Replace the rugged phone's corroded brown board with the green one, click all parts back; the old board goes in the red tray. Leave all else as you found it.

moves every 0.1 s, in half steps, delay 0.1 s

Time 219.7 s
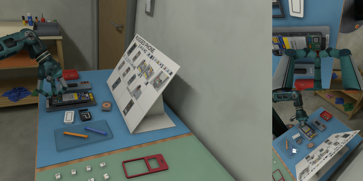C530 R423615423503600501401503515008t500488636i511506636m489506637e372557367

hold
hold
R500502503500502500500
R500504503500506500500
R500506500
R500506500
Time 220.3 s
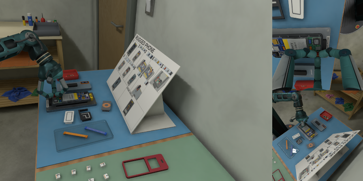C530 R424616423503600501402503517008t500488636i511506636m489506637e373557368

R498506499
R500504500
R500506500
R500508500
R500510500
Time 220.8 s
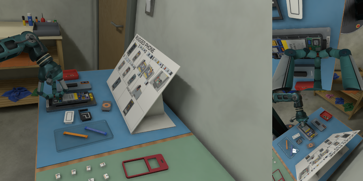C530 R424617423504600501402503517008t500488636i511506636m489506636e373557368

R500510500
R500506500
R500504500
R500502500
R500500500
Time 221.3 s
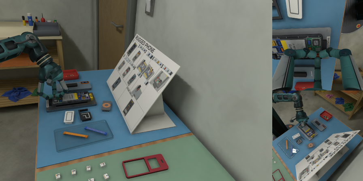C530 R424617423504600501402503517009t500488636i511507636m489506636e373557368

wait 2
Rt500502499i497498498m503499498
Rt500500499i499500500m501500500
Rt500499500i501501500m499501500
Rt500498500i502501500m498501500
Rt500497500i503502500m497502500
Rt500497500i502501500
Rm498501500
hold
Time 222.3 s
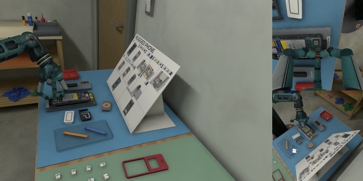C530 R424618423503600501402503517015t500484636i514508636m486508636e373557368

Rt500499501
Ri501500501
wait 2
R500486500500500503500
R500470500
R502462501499500504500
R500464500496500505500
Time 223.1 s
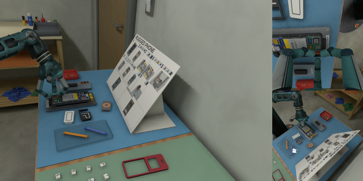C530 R424613423502600501402501517016t500483637i514508637m486508636e373557368

R500476500
hold
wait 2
Rt500497503i502501503m497502503
Rt500483512i514508512m485509512
Rt500461518i536521518m464521519
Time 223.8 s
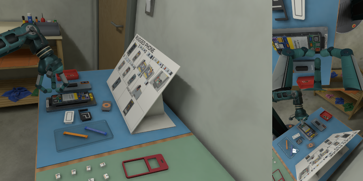C530 R424610423500600500402500517024t500479641i517510641m482510640e374557369

Rt500446514i547527514m454527515
Rt500452505i542525505m458524505
Rt500468498i529517498m471517498
hold
hold
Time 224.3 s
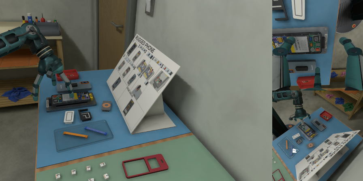C530 R424610423500600500402500517145t500419654i569540654m430540654e374557369

Ri502501499
R507498490t500511499i496497499m505497499
R519494475t500515500i490494500m510494500
R535492451501498498500t500512499m510494499
R549490432501498496500t500507500i491495500m509495500
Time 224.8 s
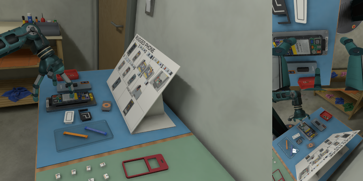C530 R427609418500600500401500517130t500429653i564537653m436537653e373557366

R559490419499498494500t500504500i491495500m509495500
R564492413499498494500t500504500i491495499m510494500
R566494410498498493500t500504500i491495500m510495500
R566498410498498493500t500506500i491495500m509495500
R565502411499498492500t500507500i490494500m510494500
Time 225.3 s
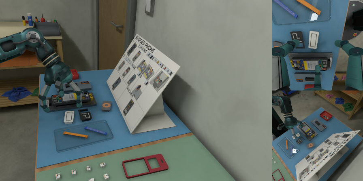C530 R444607396505600500401505515105t500436653i552530653m449529653e371558360

R565508411499498492500t500508500i490494500m510494500
R559510416498498493500t500508500i490494500m510494500
R553508427499498494500t500508500i490494500m510494500
R544506443t500508500i490494500m510494500
R532506459t500508500i489494500m511494500
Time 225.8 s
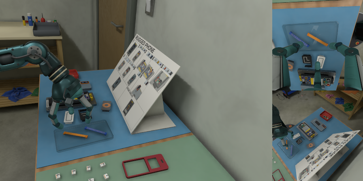C530 R458609376509600500401509513075t500448653i537521653m463521653e373558358

R519504475498500499500t500511500i489494500m511494500
R508504489t500512500i489494500m511494500
R502504497t500512500i489494500m511494500
R498504499t500513500i489494500m511493500
R499504502t500513500i489494500m510494500
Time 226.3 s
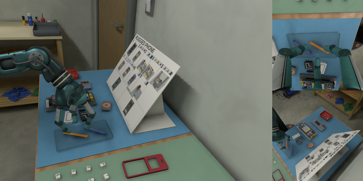C530 R461610373510600499401510513040t500465653i522513653m479512653e374558358

R499506502t500513500i495497500m506497500
Rt500513499i495497499m504498499
R500504500t500502499i496498498m504498498
R500504500t500503498i491495496m508495496
R500504500t500504500i499500500m501500500
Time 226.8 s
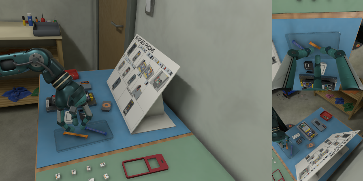C530 R461611373510600499401510513019t500479652i514508652m486508652e374558358

R500504500t500503500i499499500m501499500
R500504500t500504499i497498499m503498499
R500504500t500500501i502501501m498501501
R500504500t500501500i500500501m499500500
R500504500t500503499i497498498m503498498
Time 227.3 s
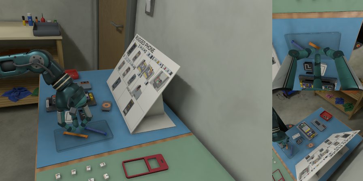C530 R461612373510600499401510513013t500483652i511507652m489507651e374558358

R500504500t500499500i501501500m498501500
R500504500t500501501i503502501m497502501
hold
R500504500
hold
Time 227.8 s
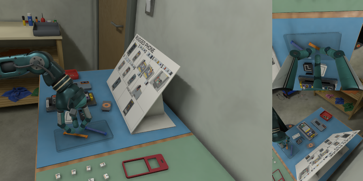C530 R461613373510600499401510513015t500484653i514508652m486508652e374558358

R500504500
hold
R500502500
R500502500
hold
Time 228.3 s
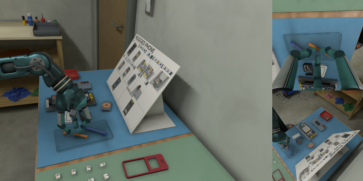C530 R461614373510600499401510513015t500484653i514508652m486508652e374558358

R500502500
R500502500
R500502500
R500502500
R500502500
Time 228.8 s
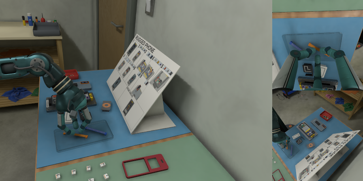C530 R461615373510600499401510513015t500484653i514508652m486508652e374558358

hold
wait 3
R500510500
R499518502498498499500
R499518502
R498512499
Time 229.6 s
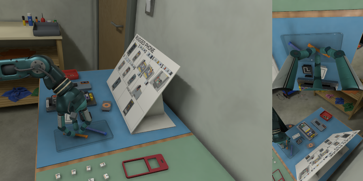C530 R461617373510599499401510512015t500484653i514508652m486508652e374558358

R500508500
R500504500
hold
hold
R500500500t500505500i496498500m503498501
hold
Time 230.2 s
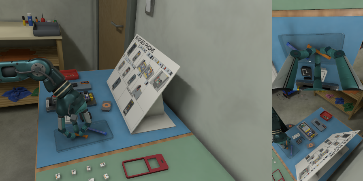C530 R461618373511599499401511512014t500485653i514508653m486508652e374558358

Rt500505500i496497500m504498500
Rt500505500i495497500m505497500
Rt500505500m505497500
Rt500505500i495497500m505497500
Rt500501500i498499499m502499499
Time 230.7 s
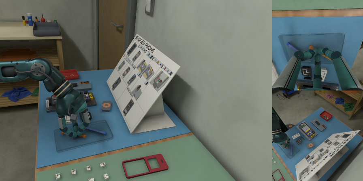C530 R461618373511599499401511512001t500492653i508505653m492505653e374558358

Rt500505497i493496496m507496496
Rt500509496i489494494m511494494
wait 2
Rm510494494
R499500502499500494500t500508496
R497496500498500486500
R494494501499500479500
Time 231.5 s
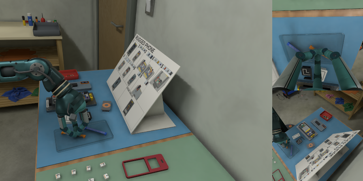C530 R460618373513599498402513512000t500494653i507504653m493504653e373558358

R494492501498500476500i490494494
R494490501497500480500
R499488502
R498486509500498497500
R493482522500494500500
